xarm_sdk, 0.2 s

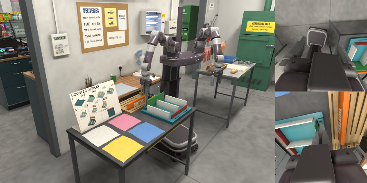R 194 -612 184, 0 0 -100, -97 -26 0, 11. L 458 -25 223, 0 0 -100, 0 -100 0, 94. Base. Camera 1468 -1558 832, -77 52 -37, 56 83 -1
right.set_servo_cartesian([193.5, -611.6, 184.0, 179.9, -0.2, -75.0])
right.set_gripper_position(103)
left.set_servo_cartesian([457.9, -25.2, 223.4, -179.9, 0.1, 0.0])
left.set_gripper_position(850)
base.move(0.0, 0.0, 0.0)

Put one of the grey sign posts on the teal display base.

right.set_servo_cartesian([195.1, -611.9, 175.7, 179.8, -0.2, -75.0])
right.set_gripper_position(0)
left.set_servo_cartesian([457.9, -25.4, 223.3, -179.8, 0.2, 0.0])
